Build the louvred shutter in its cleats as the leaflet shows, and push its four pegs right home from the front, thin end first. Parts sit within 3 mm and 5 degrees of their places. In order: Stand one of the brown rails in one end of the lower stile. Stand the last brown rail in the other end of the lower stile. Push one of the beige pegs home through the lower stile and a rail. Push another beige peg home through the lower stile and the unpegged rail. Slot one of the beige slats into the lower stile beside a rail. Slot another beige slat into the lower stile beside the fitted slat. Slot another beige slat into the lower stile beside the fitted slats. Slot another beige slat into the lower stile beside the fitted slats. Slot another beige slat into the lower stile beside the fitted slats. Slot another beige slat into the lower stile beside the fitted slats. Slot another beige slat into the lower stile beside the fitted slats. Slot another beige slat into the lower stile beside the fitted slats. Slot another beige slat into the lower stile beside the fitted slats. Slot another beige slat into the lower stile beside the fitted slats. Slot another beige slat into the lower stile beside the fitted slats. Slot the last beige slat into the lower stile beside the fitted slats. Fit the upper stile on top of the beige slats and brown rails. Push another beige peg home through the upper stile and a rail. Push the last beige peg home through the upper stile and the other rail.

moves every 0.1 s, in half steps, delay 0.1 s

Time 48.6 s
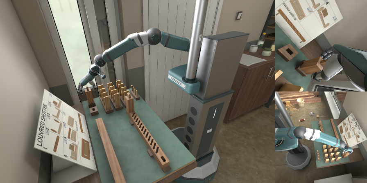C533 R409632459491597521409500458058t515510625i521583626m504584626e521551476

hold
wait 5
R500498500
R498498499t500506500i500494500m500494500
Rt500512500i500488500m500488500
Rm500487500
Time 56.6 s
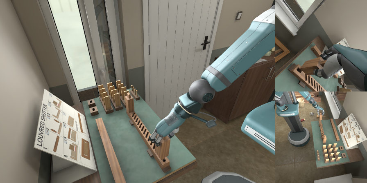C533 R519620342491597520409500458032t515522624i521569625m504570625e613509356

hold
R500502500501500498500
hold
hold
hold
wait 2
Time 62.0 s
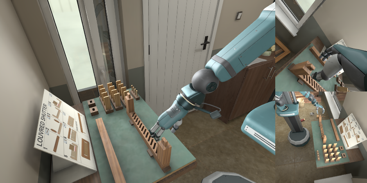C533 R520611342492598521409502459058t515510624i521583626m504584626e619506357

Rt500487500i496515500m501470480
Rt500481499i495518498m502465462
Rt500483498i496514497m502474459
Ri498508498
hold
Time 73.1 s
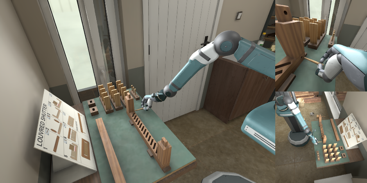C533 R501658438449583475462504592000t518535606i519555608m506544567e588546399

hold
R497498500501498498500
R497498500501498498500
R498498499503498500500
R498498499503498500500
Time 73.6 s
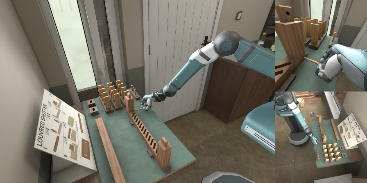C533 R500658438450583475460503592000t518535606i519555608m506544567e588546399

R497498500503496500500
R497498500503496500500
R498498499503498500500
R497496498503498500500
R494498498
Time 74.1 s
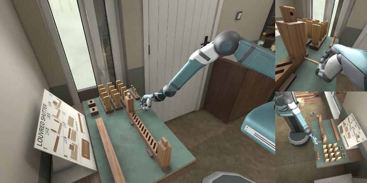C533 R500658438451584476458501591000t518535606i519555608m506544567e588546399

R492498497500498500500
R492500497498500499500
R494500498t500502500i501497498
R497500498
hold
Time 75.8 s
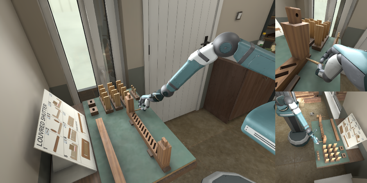C533 R496658436452584475457502590000t518535607i519554608m506544566e587547398

R482498491
R482500491500498500500
R486500492
R489500495499500502500
R492500497
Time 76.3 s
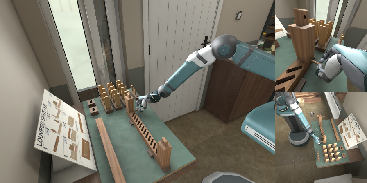C533 R492657434452584474456503590000t518535607i519554608m506544566e585549397

R495500496
hold
Ri501497498
hold
hold
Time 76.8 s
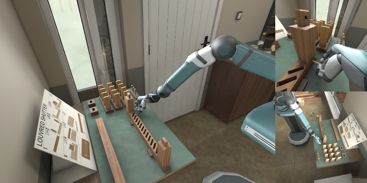C533 R491657433451583473456503590000t517535607i519554608m506544566e585549397

hold
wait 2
Rt500501499i500498499
Rt499500500i500499500
Rt500498500i500502500
Rt500495501i500505500
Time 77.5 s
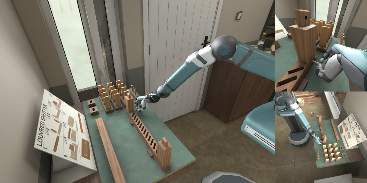C533 R491657433451583473456503590000t517535607i519554608m506544566e585549397

Rt500492500i499511500m500500502
Rt501496500i499508500m500500505
Ri499505500m500500506
Rm500500505
R505500504
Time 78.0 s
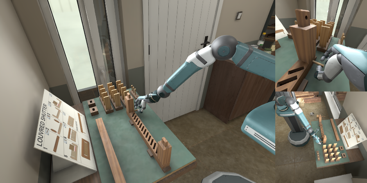C533 R491657433451583473456503590010t517529607i518564608m506544571e585549396

R511498505501500498500
R518496509504500498500m500500501
R526492512507498498500
R525488511510494497500
R514484505512490497500
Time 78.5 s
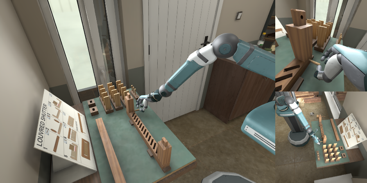C533 R495657435452584475455501589010t518529607i518565608m506543574e586547397

R506482502514486495500
R503478502518484493500
R505474504522480494500
R505474504526478492500
R501472506526476492500
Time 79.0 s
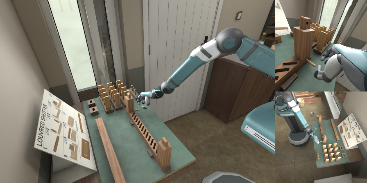C533 R497652437460590483443490582010t518529607i518565608m506543574e589542397

R500476510527476490500
R499480514529478491500
R499482519529478491500
R497486520527478490500
R498488523527480490500
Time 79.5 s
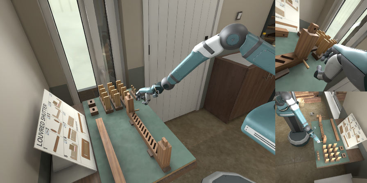C533 R498646441470595500426477563010t518529607i518565608m506543574e591539397

R497490525529480491500
R495492526530480490500
R495492526530480490500
R497492528530480490500
R497492528530480490500
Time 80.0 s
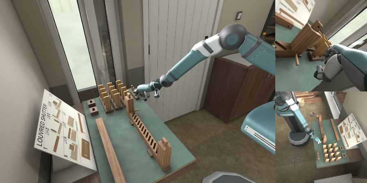C533 R497643448477595521413470539010t518529607i518565608m506543574e591540398

R497492528530480490500
R497492528530482490500
R497492528530482490500
R497492528531482488500
R497494528529482487500
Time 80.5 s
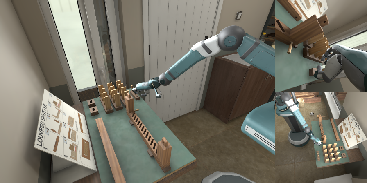C533 R496640457481588543405472514010t518529607i518565608m506543574e591542400

R497494528529482487500
R497492528531482488500
R497492528531484488500
R496494529531484488500
R494496532529484487500
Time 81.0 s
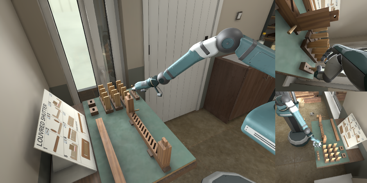C533 R495638465482575564402484491010t518529607i518565608m506543574e590544402

R491496536528486489500
R487498538525488489500
R479502542520492493500
R472508541514496495500
R473520537
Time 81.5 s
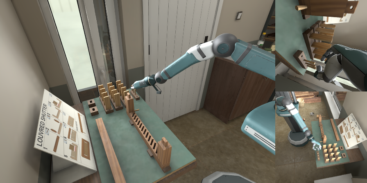C533 R492637476480559578403498477010t518529607i518565608m506543574e589551405

R479530525503500500500
R489536512
R498532503
R500524500
R500514500
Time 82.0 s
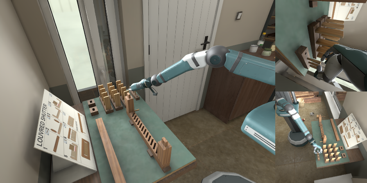C533 R487645481481557580403500476010t518529607i518565608m506543574e586563408

hold
R501502498
hold
hold
hold
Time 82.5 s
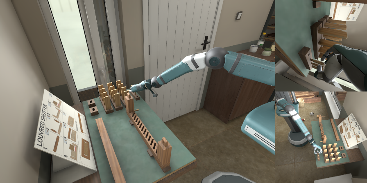C533 R487647481480557580403500476010t518529607i518565608m506543574e586564408

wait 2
Rt500505500i500495500
hold
Ri501495500
Ri501495500
Rt500501500i501495500
Rt500498500i500495500
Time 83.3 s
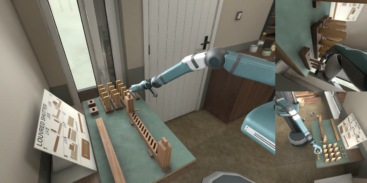C533 R487647481480557580403500476002t518534607i519558608m506543574e586564408

Rt500497500
Rt500501498i500499498
Rt500505497i500498497m500500497
Rt501506497i501496497
R500496500m500500497
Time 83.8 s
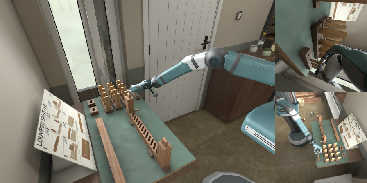C533 R487647481480557580403500476000t518534606i519555607m506544572e586564408

R500488500t500504499m500500497
R500476500i501495499m500500497
R500464500m500500497
R502460497497502500500t500505498m500500497
R505466489493502502500
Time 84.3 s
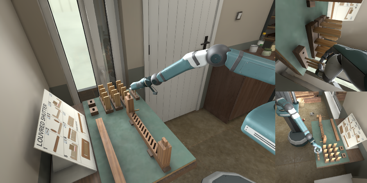C533 R487641481480557580403500476000t518535606i519554608m506544568e586561407

R509476482490504503500i501495497m500500497
R515490473485506504500
R519498464478510506500
R520500455474512508500t501505498i500495497m500501498
R522502449471514509500
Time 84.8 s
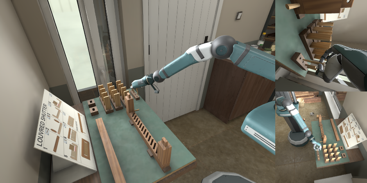C533 R491637474482567572402492483000t517535606i520554608m507544565e588551405

R526502445468514509500
R527502443468516509500
R529502444468516506500
R529504444468516506500
R527504443470518507500
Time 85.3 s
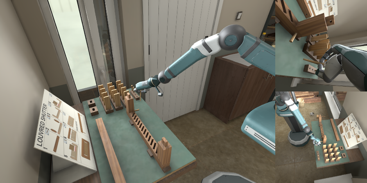C533 R498638458485584552402482501000t517535606i519554608m507545563e591541400

R527502443470518507500
R527502443468518506500
R527504443468518506500
R527504443469518505500
R528504441469520505500
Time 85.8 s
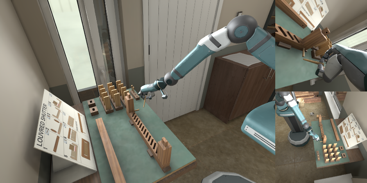C533 R505640441485595529405478524000t517535606i519554608m507545563e595532394

R528504441469520505500
R528506441469520505500
R528506441470520503500
R529504440470520503500
R531506438470520503500
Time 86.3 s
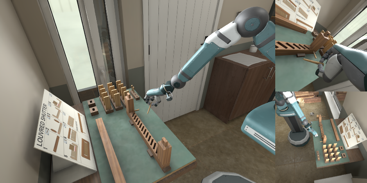C533 R513641424484599504413484547000t517535606i519554608m507545563e598526389

R529506437469522502500
R528506439470522500500
R529506437470522500500
R532506436472522501500
R530506435473522500500
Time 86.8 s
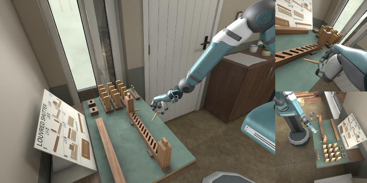C533 R521643406479596480425498567000t517535606i519554608m507545563e601521383

R531508434471522499500
R533508432471522499500
R534508430472522497500t502505498
R532506429471522496500
R533508428471524496500
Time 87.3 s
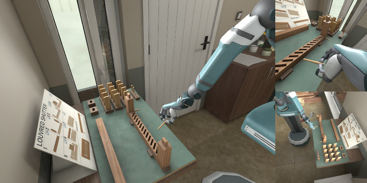C533 R530645388474588460441518579000t518535606i519554608m507545563e603517377

R535508426472524494500
R534508423472522494500
R535512419475522494500
R536520417476520492500
R531532424480516493500
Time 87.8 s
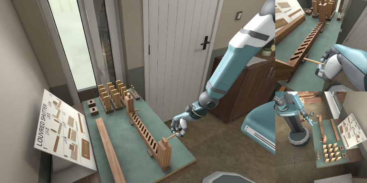C533 R540647367467577446461541582000t518535606i519554607m507545563e604515369

R523544438485510497500
R510546453490504497500
R498538462494502498500
R489526472496500499500
R484512481
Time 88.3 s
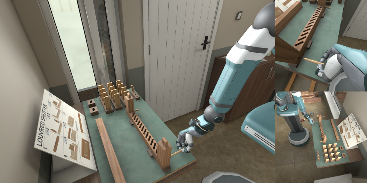C533 R543658353466572440468551580000t518535606i519554607m507545563e597521362

R487502491499500502500
hold
hold
hold
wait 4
R497498500500500497500
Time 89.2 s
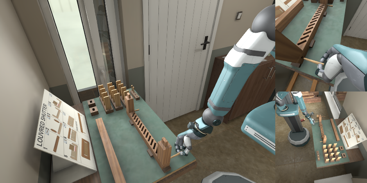C533 R541658351465571439468552579000t518535606i519554607m507545563e595523361

R494498498
R492498497
R490498497
R491500498
R494500498500500497500
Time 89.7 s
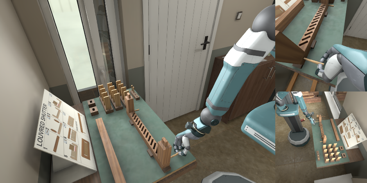C533 R538658351466572439468552579000t518535606i519554607m507545563e595522360

R495500496
hold
R498500499
hold
hold
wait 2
